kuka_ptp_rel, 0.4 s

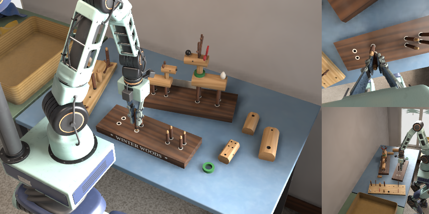R joints 30 21 26 142 -24 22 16, 324 -31 92, -1 0 -100, 1 -100 0, 12. Torso joints 345. Base. Camera -602 -708 1208, 63 38 -68, 51 -86 -2

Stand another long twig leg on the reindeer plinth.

PTP_REL {A1 -1.21, A2 1.09, A3 -1.32, A4 0.01, A5 -1.30, A6 -1.09, A7 1.19}
GRIP(0.0)
